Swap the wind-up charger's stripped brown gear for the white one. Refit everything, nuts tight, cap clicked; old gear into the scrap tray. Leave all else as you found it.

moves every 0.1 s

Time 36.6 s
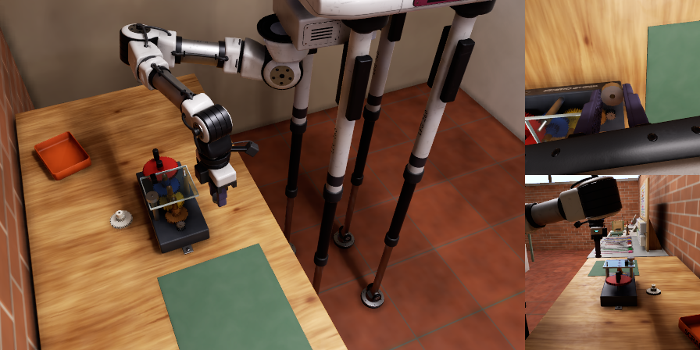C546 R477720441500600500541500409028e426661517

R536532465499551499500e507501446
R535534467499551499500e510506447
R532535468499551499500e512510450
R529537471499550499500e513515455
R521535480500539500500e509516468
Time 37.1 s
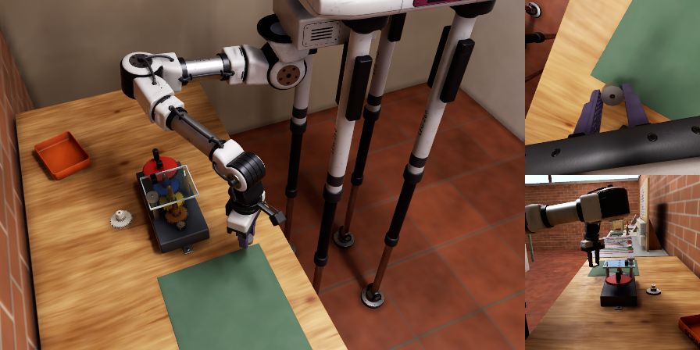C546 R494738425500600500455500411028e431664490

R511531490500524500500e506516481
R503519497499512500500
R500508500
hold
hold
hold
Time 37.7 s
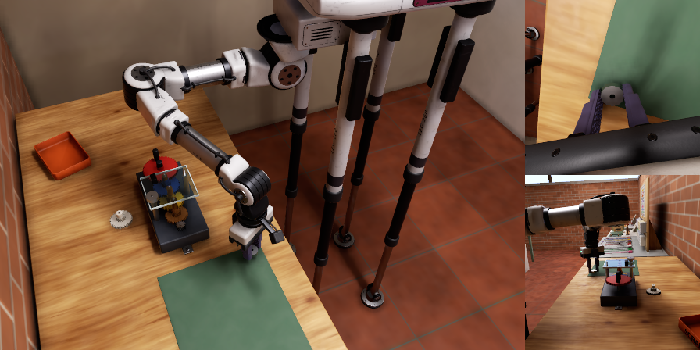C546 R495745423500600499441499419028e432669486

R500501500
R500503499
R500505499
R500505500
R500504501
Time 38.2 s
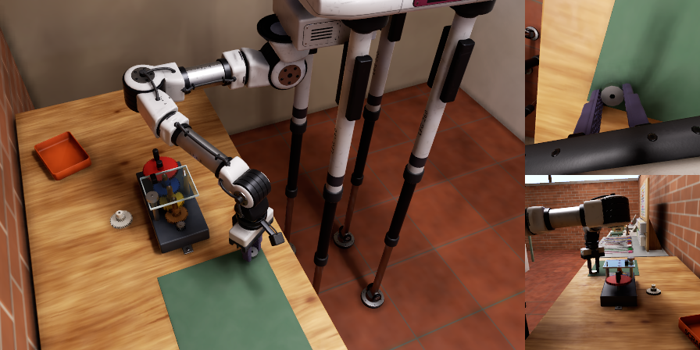C546 R495747423500600499442499419028e432670485

R500500500
hold
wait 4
R500500501501500500513
hold
hold
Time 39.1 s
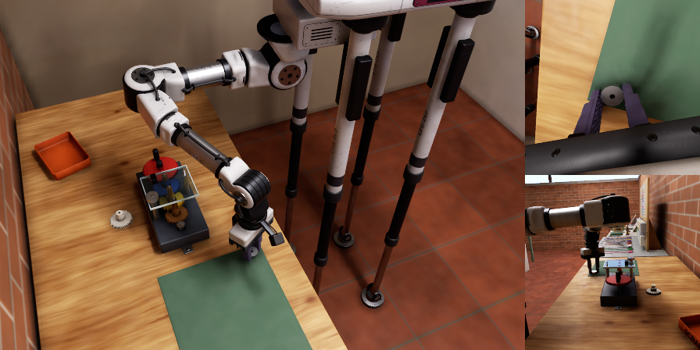C546 R495747423500600500442500419031e433670485

hold
R500499500
R500494499
R498487499500505500500
R493477501500523500500
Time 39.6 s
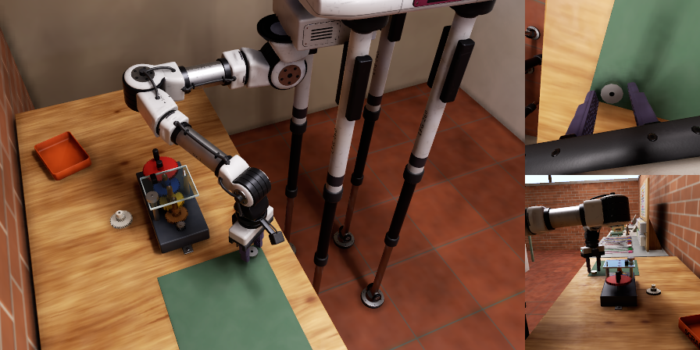C546 R495744423500600500440500420041e432669485

R486471505500542500500e495483516
R477470508500552500500e493477525
R472472510500556499500e493478530
R469473510500557499500e493480533
R467474511500557500500e495480533
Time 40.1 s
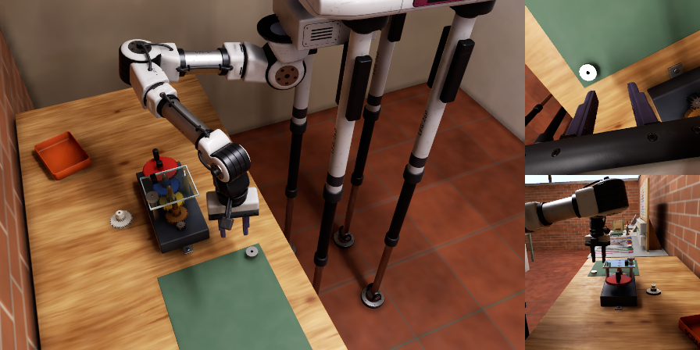C546 R483729427501600500400501497041e429659498

R466475511500557500500e497479533
R466476512500557500500e500477532
R465478512500557500500e502478530
R464481512500557500500e501486530
R462485513500557500500e498499529
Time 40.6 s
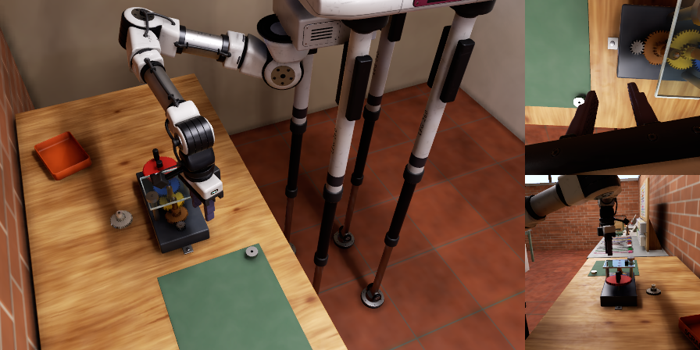C546 R465717433500600500446500584041e429649515

R461489514500557500500
R460491514500557500500e500498527
R460492514500557500500e500502525
R461494513500557499500
R464498512500556500500
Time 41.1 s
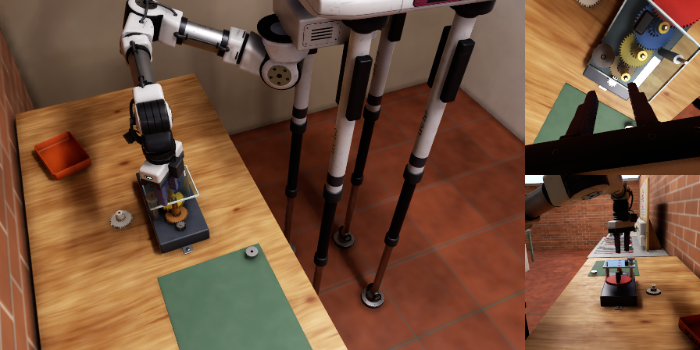C546 R445712440500600500545500589041e429649529

R472505509500552500500
R482512506500544500500e503494507
R491517503500526500500
R497517501500509501460
hold
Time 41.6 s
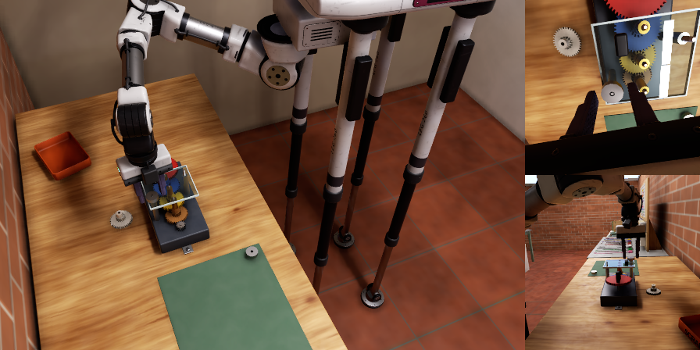C546 R436718443500600500588500547041e429648533

R500503500
hold
hold
hold
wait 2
R500500500500475500500
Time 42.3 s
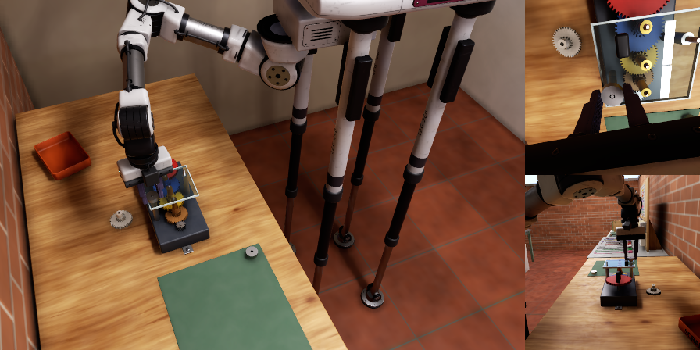C546 R436719443499600500588501547029e429648533

R500500500500451500500e496513500
R500500500500440500500
R500500500501439500500e496513500
R500500500501439500500
R500500500501439500500e497512500
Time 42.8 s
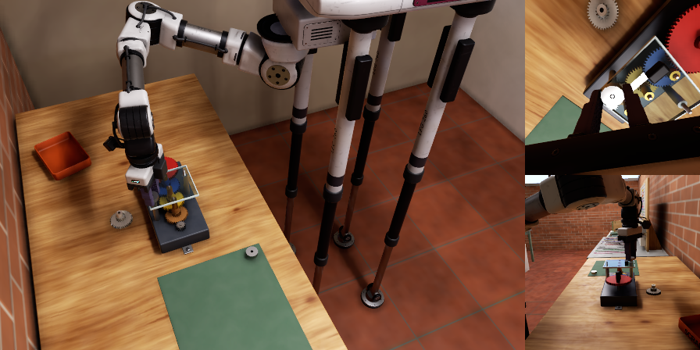C546 R436719443500600500509500600029e427656533

R499500501500439500500
R499500501501439500500e498510499
R499500501501439501500
R499500501500439501500e498511500
R499500501500439501500
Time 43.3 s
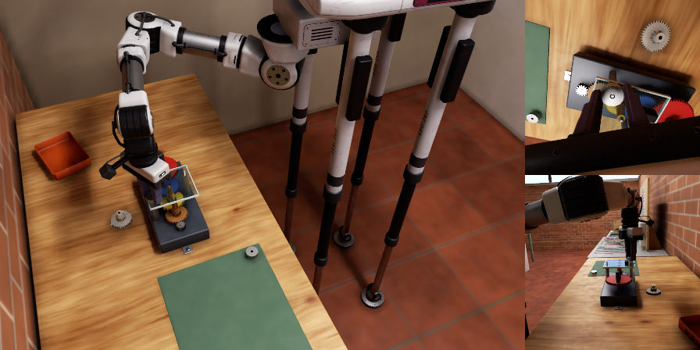C546 R436719444500600500415500553029e426662533

R499500501501439501500e499507498
R499500501501439501500
R498500501501439501500e499507499
R498499500500439501500
R498499500500439501500e499507500
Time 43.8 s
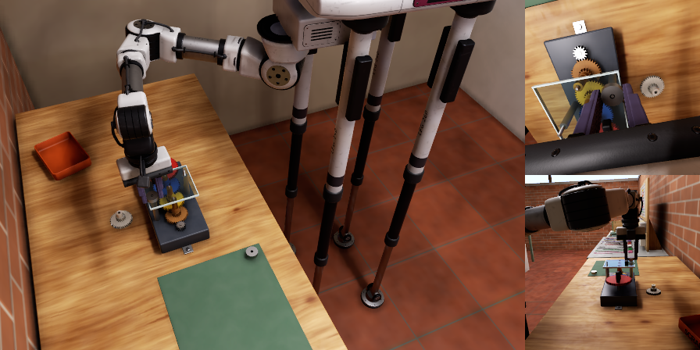C546 R436719444501600500414501449029e425668533

R498499500500439501500
R498499500500439501500e499506500
R498499500500439501500
R498499500500439502500e500503499
R498499500499439501500
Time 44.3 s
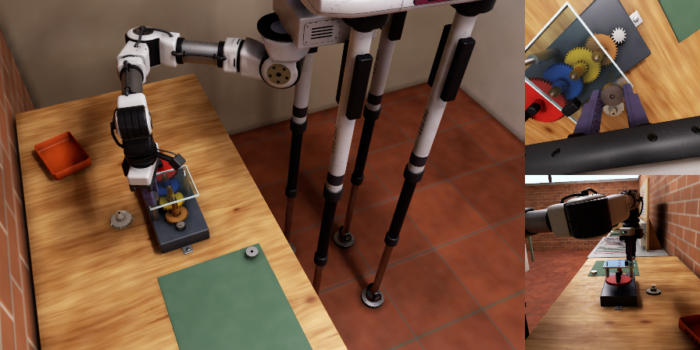C546 R436719443501600501507500400029e425671532

R498499500499438501500e500505500
R498499500500438501500
R498499500499439501500e500503500
R498499500500439501500
R499499500500443501500e500502499
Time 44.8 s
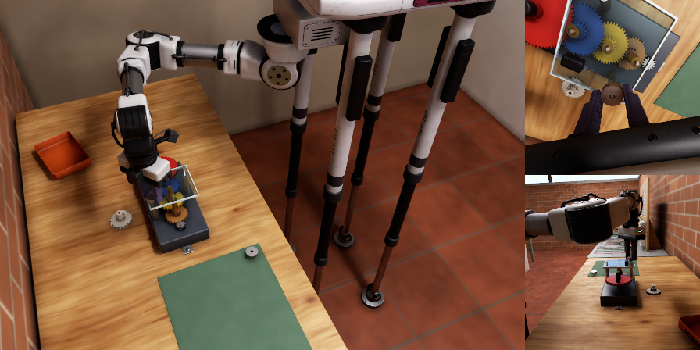C546 R436719443501600500592500461029e424674531

R499499500500464501500
R498499500500486501500
hold
hold
R500500500500500500500
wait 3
R500500500500500500510
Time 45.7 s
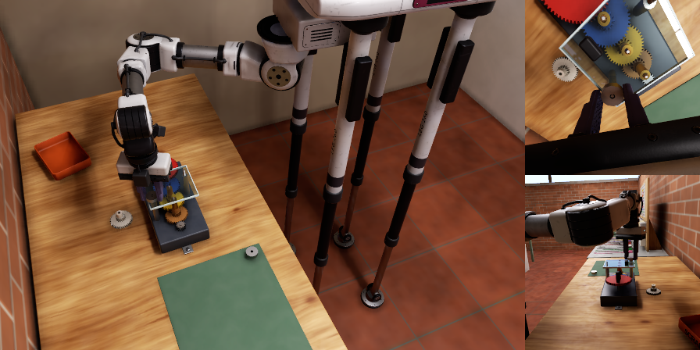C546 R436719443501600500600499494029e424675531

R500500500500500500509
hold
hold
R500500500500502500500
R499500500500521501500
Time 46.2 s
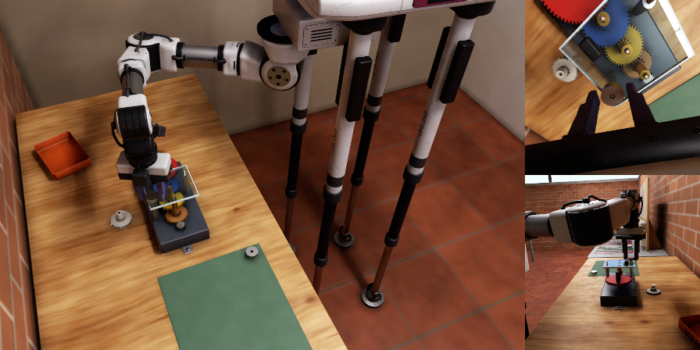C546 R436719443500600500599500490038e424675531

R499500500500544501500e500496502
R500500500499558500500
R500499500499562500500e501492501
R500500500500563499500
R500500500500563499500e500492501
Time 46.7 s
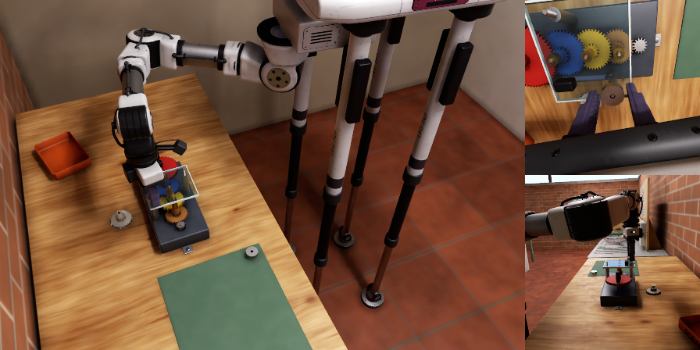C546 R436719443500600500541500409038e425673532

R500499500499563500500
R501500500500562500500e501490501
R501502501500562499500
R499500500500563500500e501491501
R500498500500563500500
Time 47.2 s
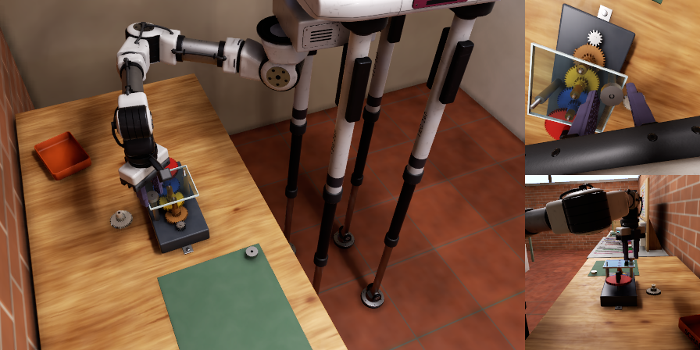C546 R436719443500600500435500424038e425668533

R501499500500562500500e501490501
R500501500499562499500
R499501500499562500500e502488501
R500500500500563500500
R501499500500563499500e502488500
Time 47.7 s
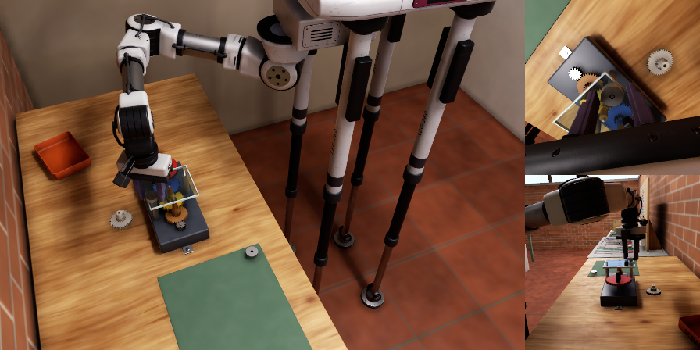C546 R436719443500600500403500526038e426663533

R500500500500562499500
R499500500500562500500e502488501
R500500500499562500500
R501500500499563500500e503486501
R500500500500563499500
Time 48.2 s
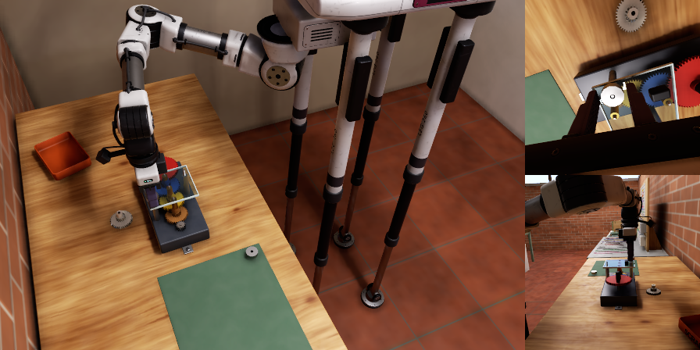C546 R436719443500600500482500598038e427657533

R500500500500561499462e504484499
R500500500500542500500
R500500500500518500500
hold
R500500499499498500500
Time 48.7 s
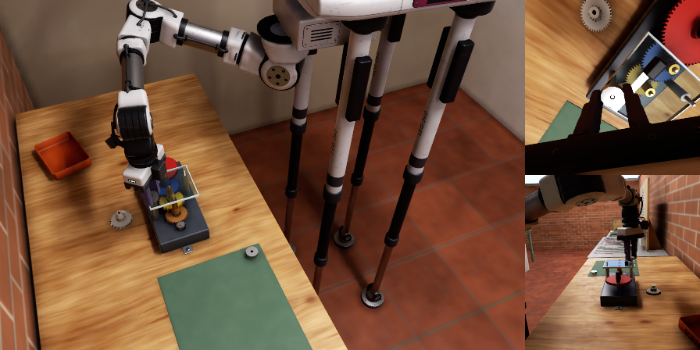C546 R436719444500600500530500595029e428653533

R500500500500480500500
R500499500500456500500e497512502
R500499500500441500500e497513501
R500499500500438500500
R500499500500438500500e497513501
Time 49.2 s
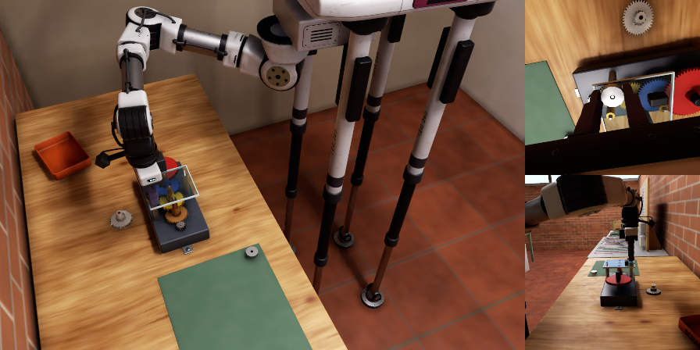C546 R436719443500600500448500585029e427658533

R500499500500437500500
R500499500500437501500e498510500
R500499500500438501500
R500499500500438501500e499508498
R500499500500437501500
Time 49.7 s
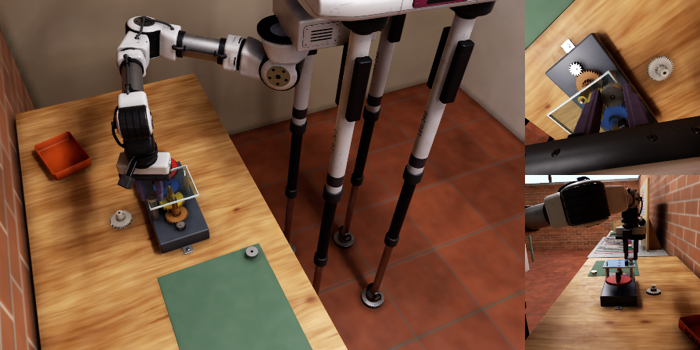C546 R436719443500600500400500501029e425665533

R500499500500437501500e499508499
R499499500500438501500
R499499500500438501500e499507499
R499499500500437501500
R499499500500437501500e499507500
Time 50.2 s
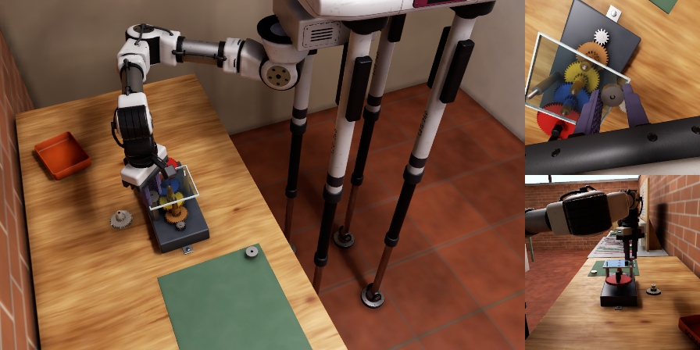C546 R436719443501600500467500406029e425670532

R499499500500438501500
R499499500500438501500e500503499
R499499500500437501500
R499499500500437501500e500504499
R499499500500438501500
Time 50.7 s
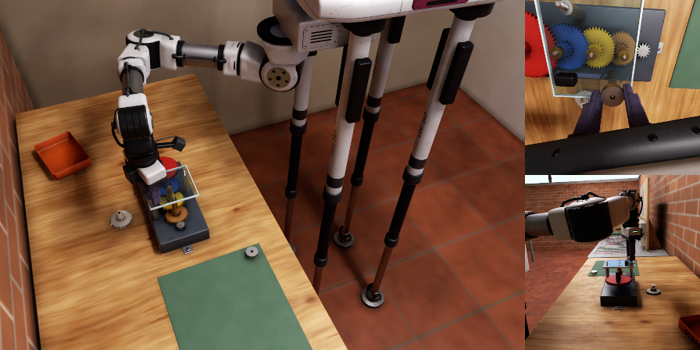C546 R436719443501600501571500429029e425673532

R499499500499438501500e500504499
R499499500500439501500
R499499499500457501500
R499499499500481501500
hold
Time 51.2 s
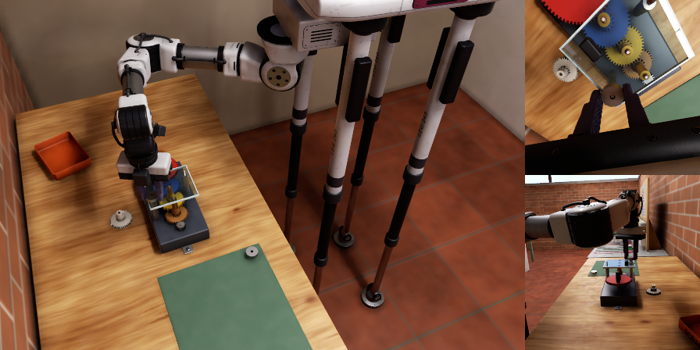C546 R436719444500600500600500494029e424676531

hold
R500500500500500500500
hold
hold
hold
R500500500500500500510
R500500500500500500509
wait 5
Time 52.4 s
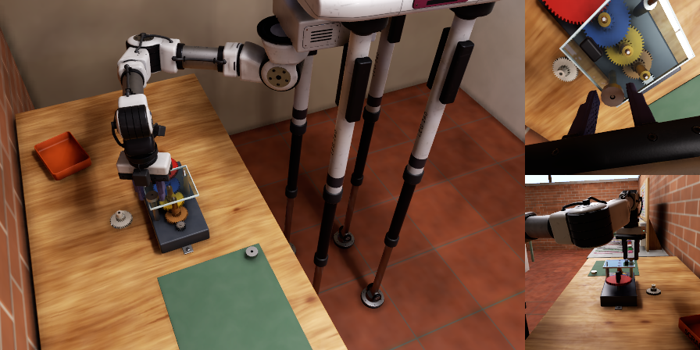C546 R436719444500600500600500494038e424676531

R500500500500516500500
R500499500500541500500e500497502
R499499500499557500500
R500499500500562500500e500493502
R500499500500562500500
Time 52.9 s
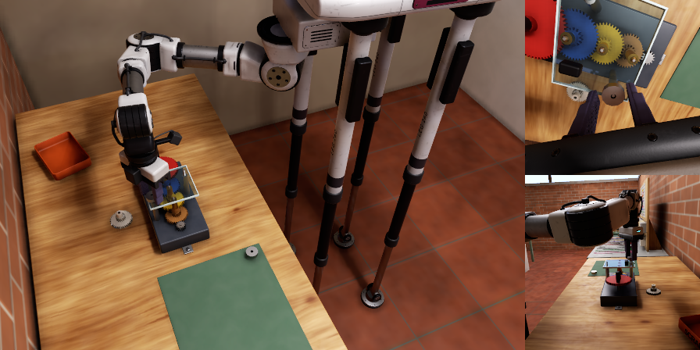C546 R436718444500600500572500430038e425674532

R500500499500562500500e501490501
R500501500500563500500
R500499500500563500500e501491500
R500498500499563500500
R501500500499562500500e501491501
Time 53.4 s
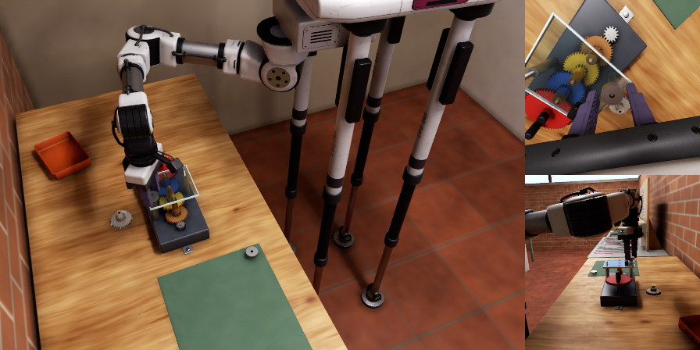C546 R436718443500600500468500405038e425670532

R500501500500562499500
R500500500500562499500e501490501
R500500500500563499500
R500500500500563500500e501490503
R500500500500562500500e502487500
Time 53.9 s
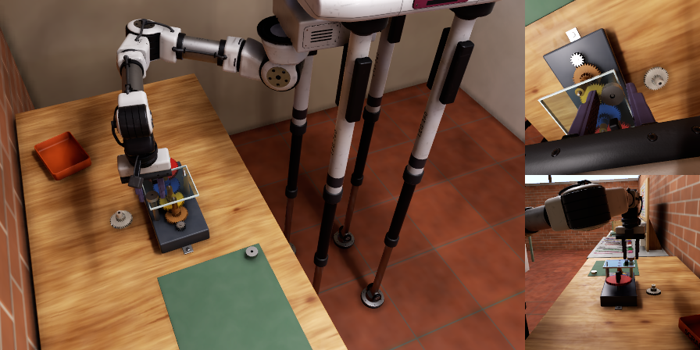C546 R436718443500600500401500488038e425666533

R500500500500562500500
R500500500499563500500e502489502
R500500500499563500500
R500500501500562499500e503486500
R500500500500562499500
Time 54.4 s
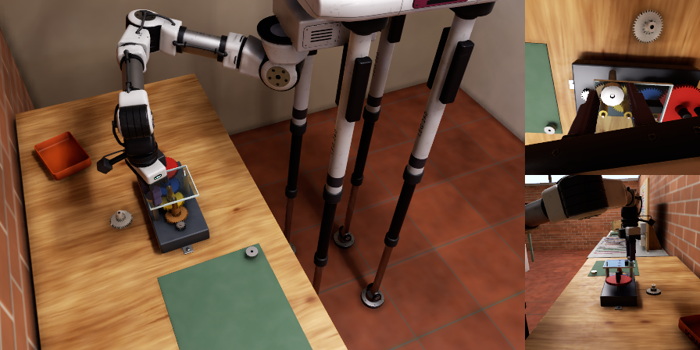C546 R436718444500600500446500584038e426659533

R500500500500563500500e503486501
R501500500499562500462
R500500500500547500500e503488501
R500500500500523500500
hold
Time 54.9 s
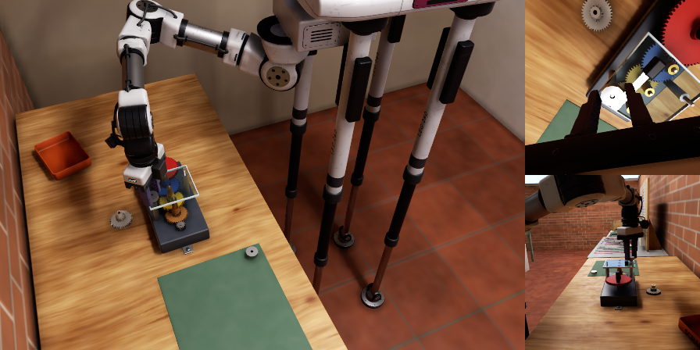C546 R436718443500600500530500595028e428653533

hold
hold
hold
R500500500500484500500
R500500500500460500500
R500500500500443500500e497513501
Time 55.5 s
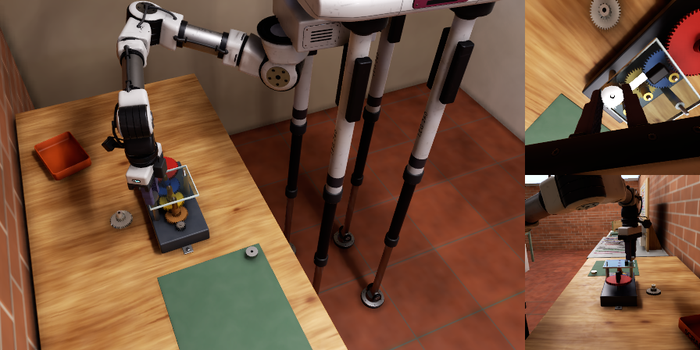C546 R436718443500600500505500600027e427656533

R500500500500438500500
R500500500500438500500e497513501
R500500500500438500500
R500500500500437500500e498511499
R500500500500437501500
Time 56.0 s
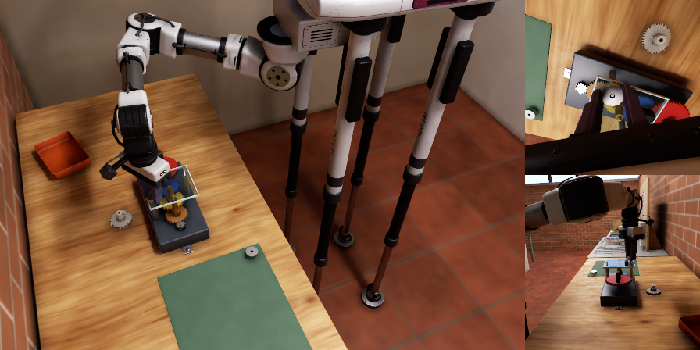C546 R436718443500600500412500548027e426663533

R500500500500438501500e498511500
R500500500500438501500
R500499500500437501500e499507499
R500499500500437501500
R500499500500438501500e499508500
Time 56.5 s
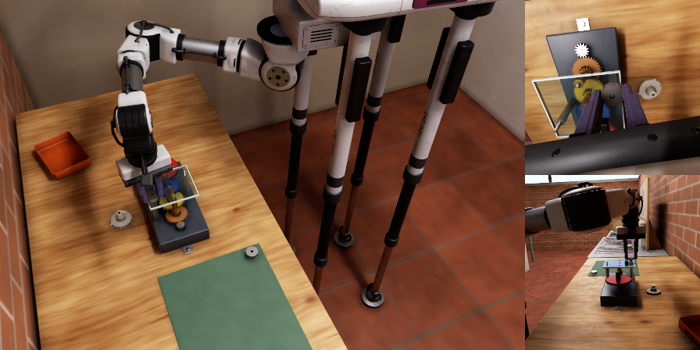C546 R436718443501600500419501442027e425668533

R500499500500438501500
R500499500500437501500e499507500
R500499500500437501500
R500499500500437501500e500503499
R500499500500438501500
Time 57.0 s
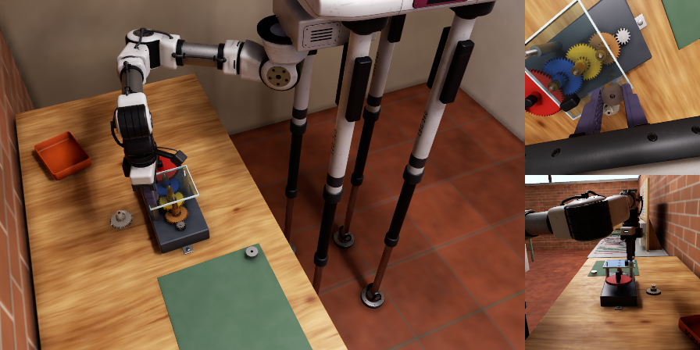C546 R436718443501600500518500402027e425672532

R500499500500438501500e500504499
R500499500499437501500
R500499500499437501500e500505499
R500499500500438501500
R500499500500453500500
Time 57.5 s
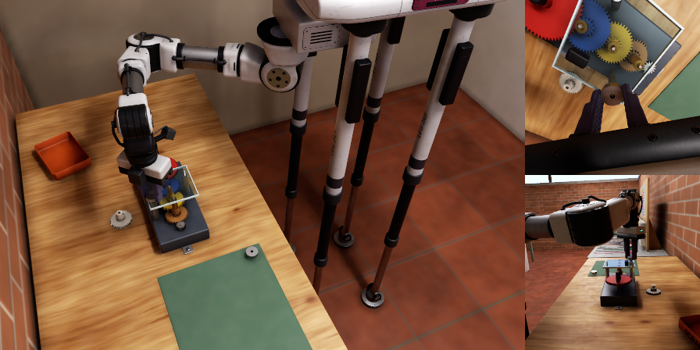C546 R436718443500600500596500473027e424676531

R500499501500477500500
hold
hold
R500499500500500500511
hold
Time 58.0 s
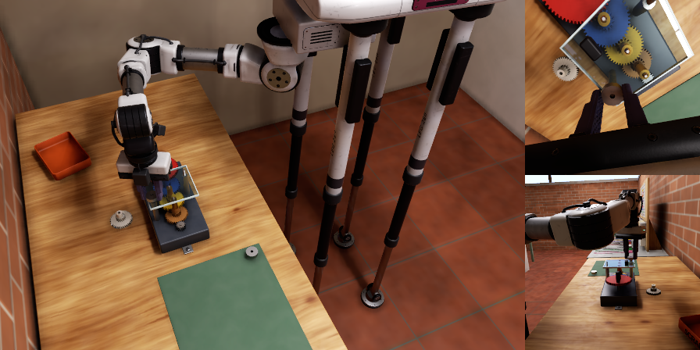C546 R436718443500600500600500493027e424677531

hold
hold
hold
R500501500500516500500e500496501
R500501500500540500500
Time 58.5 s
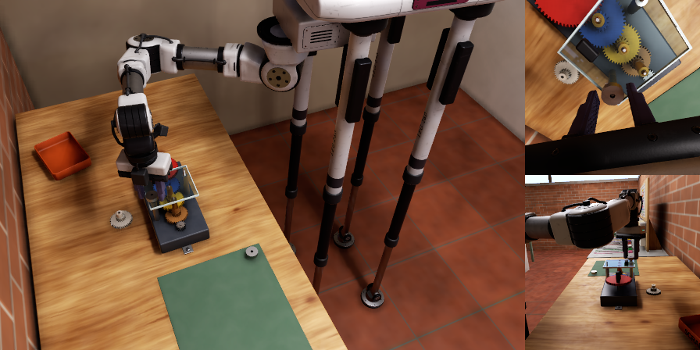C546 R436718443500600500598500478038e424676531

R500500500500557500500e500493503
R500501500500562500500
R499500500500562500500e501491501
R500501500500562500500
R500500500500563500500e500492502
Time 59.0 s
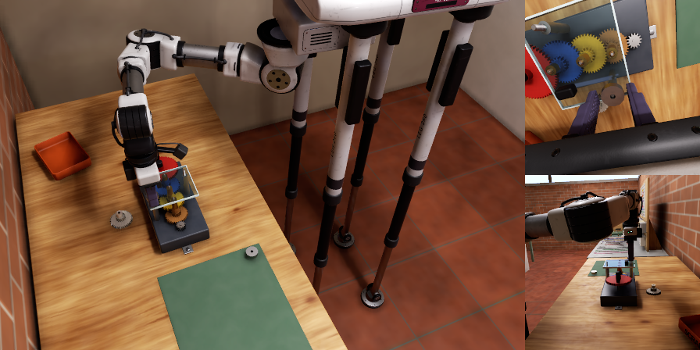C546 R436718443500600500535500406038e425673532

R500499500499563500500
R500500500499562500500e501491501
R500501500500562499500
R500499500500563499500e501491501
R501499500500563500500
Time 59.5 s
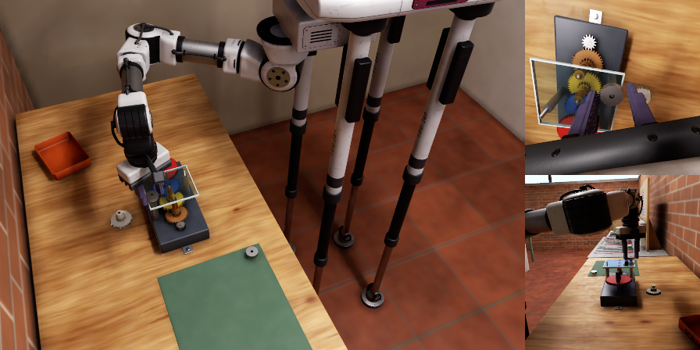C546 R436718443500600500422500437038e425669532

R500500500500562500500e501490502
R500501500499562500500
R499500500499563500500e502488502
R500500500500563499500
R500500500500562499500e502488500
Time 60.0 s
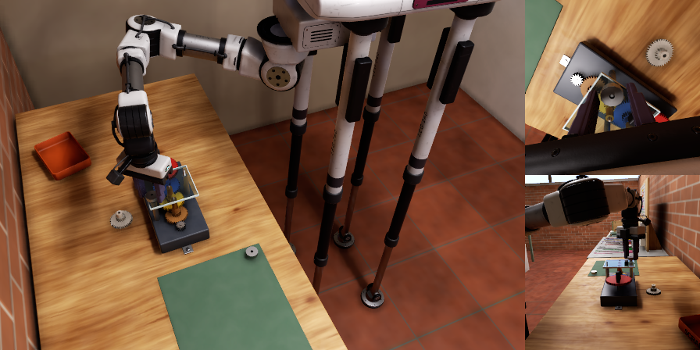C546 R436718443500600500410500543038e426664533

R500500500500562500500
R500500500500562500500e502488501
R501500500499563500500e503486501
R500500500499563500500
R500500500499562499500e504486501
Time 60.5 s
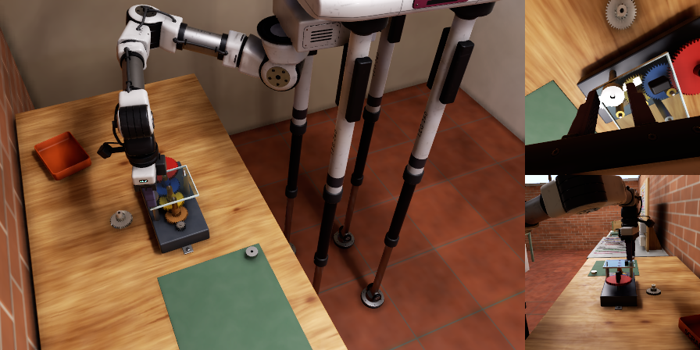C546 R436718443500600500500500600038e427657533

R500500500500562499500
R500499500500562500500e504484499
R501500500500547500500
R500500500500523500500
R500500500
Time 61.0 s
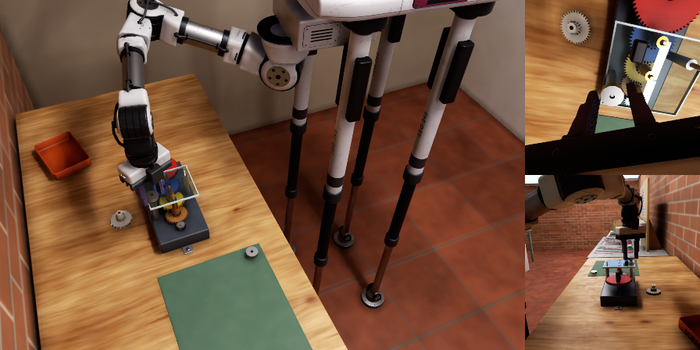C546 R436718443500600500569500572038e428651533

hold
R500500500499500500462
hold
hold
hold
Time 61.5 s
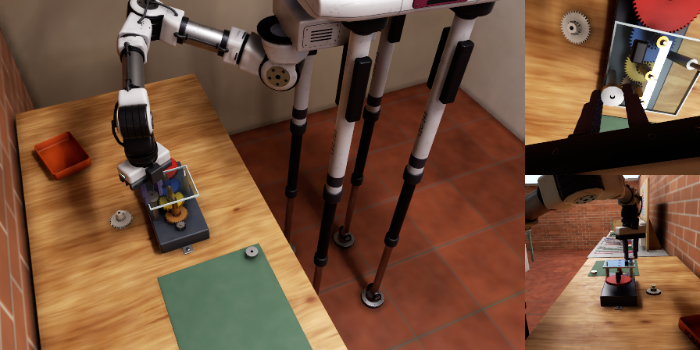C546 R436718443500600500569500572028e428652533

hold
hold
R500500500500499500500
R500500500500484500500
R500500500501460500500e498507499
R500500500501443500500
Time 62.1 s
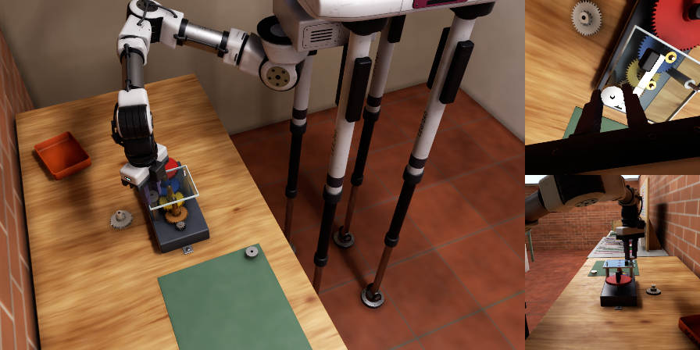C546 R436718443500600500538500592027e428653533

R500500500500438500500e497513499
R500499500500438500500
R500499500500438500500e497513500
R500499500500438501500
R500499500500437501500e498510499
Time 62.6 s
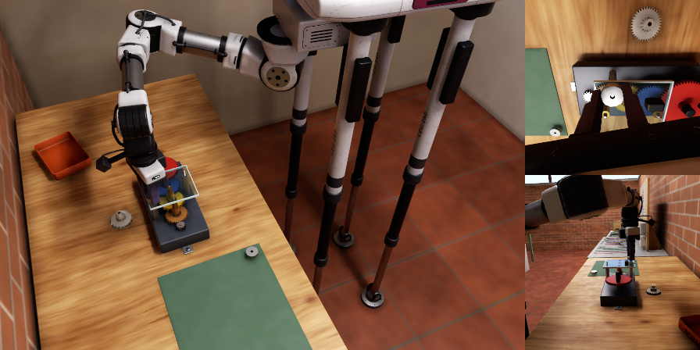C546 R436718443500600500434500575027e426661533

R500499500500437501500
R500499500500438501500
R500499500501438501500e498510498
R500499500500437501500
R500499500500437501500e499507499
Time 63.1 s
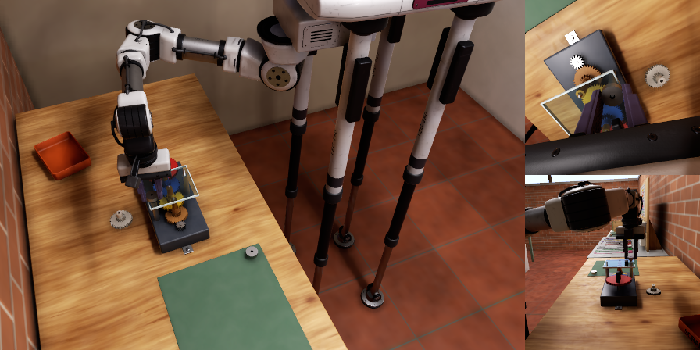C546 R436718443501600500404501472027e425667533

R499499500500437501500
R499499500500438501500e499507500
R499499500500438501500
R499499500500438501500e500504499
R499499500500437501500
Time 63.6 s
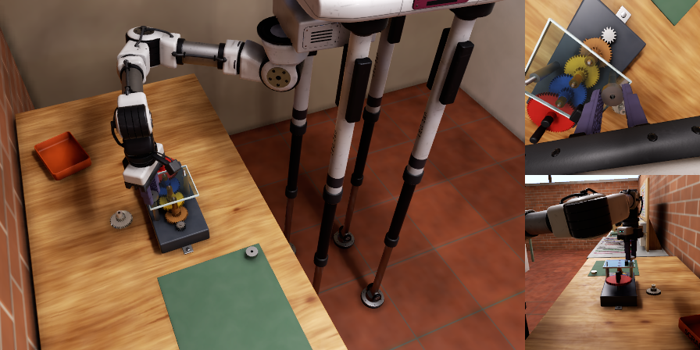C546 R436718443501600500484501401027e425671532

R499499500500437501500e499507501
R499499500499437501500
R499499500499438501500e500503499
R499499500500438501500
R499499500500438501500e500503499
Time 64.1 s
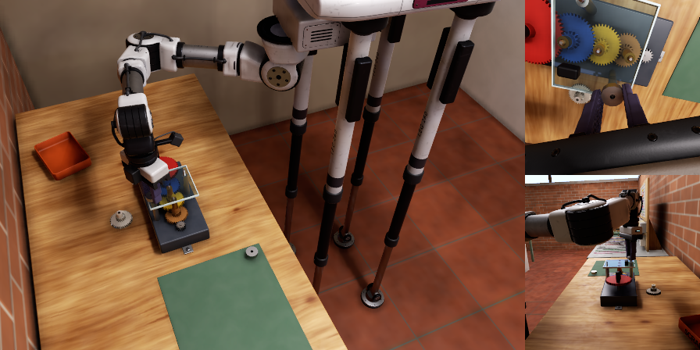C546 R436718443500600500582500443027e424675531

R499499500500438501500
R499499500500453501500
R499499500500477501500
hold
hold
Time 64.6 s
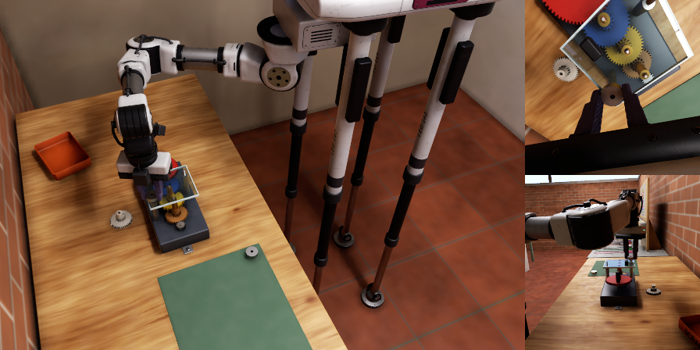C546 R436718443500600500600500493027e424677531

R499499500500500500511
hold
hold
hold
hold
